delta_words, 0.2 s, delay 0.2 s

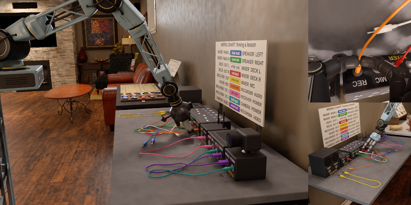R 165 438 1370, 38 89 27, -19 -21 96, 0, tips 0 -12 157, 30 111 167, 0 9 159, -30 110 169. Camera 469, -1 20 98, 100 3 0

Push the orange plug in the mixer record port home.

R right 10 up 3 away 1 tipaway 0t500517488i500488507m500471479r500498502
